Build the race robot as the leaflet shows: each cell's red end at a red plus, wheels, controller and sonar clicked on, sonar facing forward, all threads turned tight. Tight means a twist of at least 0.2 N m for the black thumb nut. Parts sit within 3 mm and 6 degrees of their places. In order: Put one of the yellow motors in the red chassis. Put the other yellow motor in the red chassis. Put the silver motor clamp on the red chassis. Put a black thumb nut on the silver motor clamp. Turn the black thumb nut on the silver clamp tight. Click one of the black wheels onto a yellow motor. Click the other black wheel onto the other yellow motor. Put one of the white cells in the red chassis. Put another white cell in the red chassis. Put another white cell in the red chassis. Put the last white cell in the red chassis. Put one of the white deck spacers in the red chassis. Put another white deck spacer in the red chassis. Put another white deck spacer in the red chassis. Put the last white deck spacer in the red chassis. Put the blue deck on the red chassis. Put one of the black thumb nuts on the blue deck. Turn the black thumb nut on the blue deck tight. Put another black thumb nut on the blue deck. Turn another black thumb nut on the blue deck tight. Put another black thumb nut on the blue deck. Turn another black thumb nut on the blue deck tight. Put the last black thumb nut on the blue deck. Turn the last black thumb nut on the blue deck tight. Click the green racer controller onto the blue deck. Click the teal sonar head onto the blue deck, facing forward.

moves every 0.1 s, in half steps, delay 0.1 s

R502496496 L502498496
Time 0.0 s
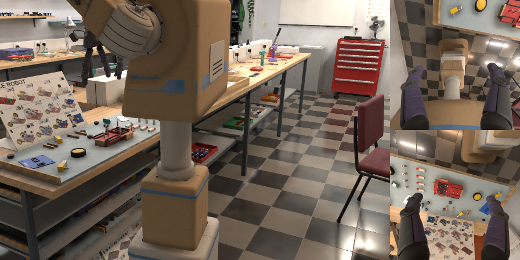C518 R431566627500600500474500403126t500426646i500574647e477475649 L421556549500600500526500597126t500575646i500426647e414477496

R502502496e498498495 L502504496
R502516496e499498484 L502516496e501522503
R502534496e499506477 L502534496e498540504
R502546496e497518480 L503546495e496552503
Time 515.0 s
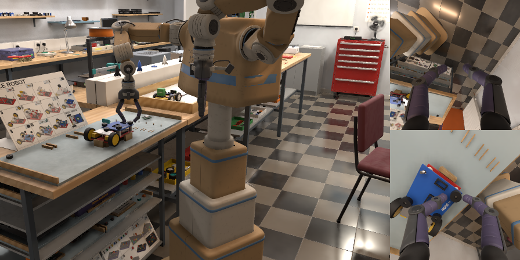C518 R426624656499600500597501524031t500476646i500523647e416530701 L506572512500600500491500400031t500524646i500477647e557490497

R504498502500388500500
R502496501502390501500
R500496500502390501500
R503498499500390500500e497494496
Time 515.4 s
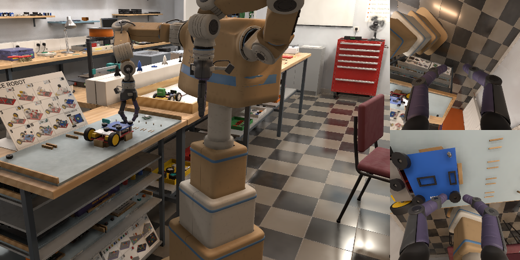C518 R426624656499600500552500586031t500476646i500523647e416530701 L506572512500600500491500400031t500524646i500477647e557490497

R502498501500388500500
R502496501500390500500
R502500501500404500500
R502508501500446500500
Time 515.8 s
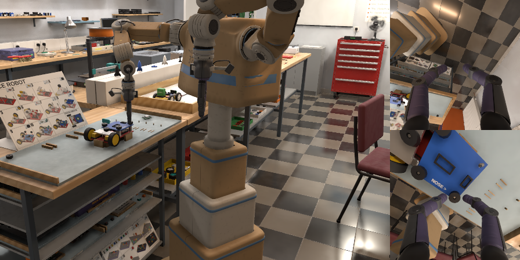C518 R426624656499600500476500597031t500476646i500523647e416529701 L506572512500600500491500400031t500524646i500477647e557490497

R502512501
R504508502
hold
hold
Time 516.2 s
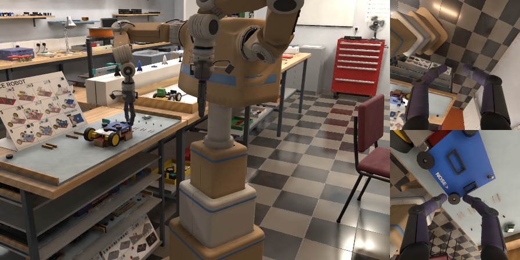C518 R426626656499600500453500588031t500476646i500523647e416531701 L506572512500600500491500400031t500524646i500477647e557490497

hold
hold
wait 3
R503498499500514500500
R503498499500532500500
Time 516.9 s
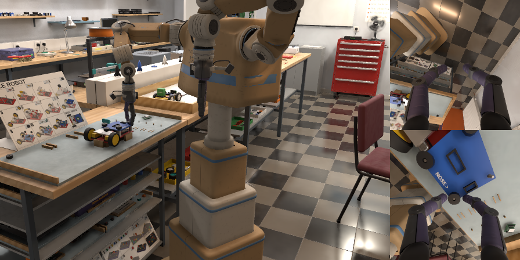C518 R426626656499600500454500589031t500476646i500523647e416531701 L506572512500600500491500400031t500524646i500477647e557490497

R503498499500544500500
R503498499500548500500
R503496499500544500500
R502496501500536500500
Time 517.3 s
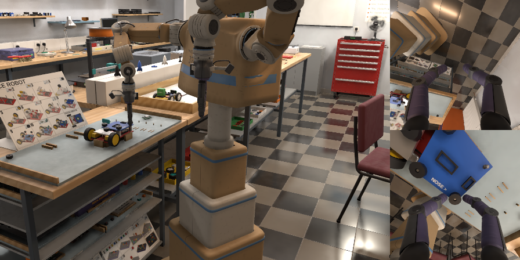C518 R427626656500600500483500599031t500476646i500523647e415531701 L506572512500600500491500400031t500524646i500477647e557490497

R502496501500520500500
R502498501
Re498496495
hold
